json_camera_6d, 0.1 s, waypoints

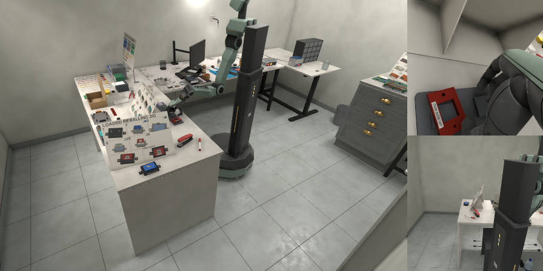R -244 -171 1900, -3 81 59, -99 -11 9, 34, tips 21 19 134, 21 93 136, 8 52 89, -13 48 79. Base. Camera 1019, 4 -81 -58
{"arm": {"position": [-0.244, -0.171, 1.900], "rotation": [-0.137, 0.580, -0.803, -0.990, -0.105, 0.093], "gripper": 0.034, "thumb": [0.021, 0.019, 0.134], "index": [0.021, 0.093, 0.136], "middle": [0.008, 0.052, 0.089], "ring": [-0.013, 0.048, 0.079]}, "base": [0.000, 0.000, 0.000]}

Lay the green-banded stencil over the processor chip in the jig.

{"arm": {"position": [-0.257, -0.184, 1.913], "rotation": [0.251, 0.571, -0.782, -0.967, 0.116, -0.226], "gripper": 0.036, "thumb": [0.021, 0.019, 0.135], "index": [0.021, 0.093, 0.136], "middle": [0.008, 0.052, 0.089], "ring": [-0.013, 0.048, 0.079]}, "base": [0.000, 0.000, -0.001]}
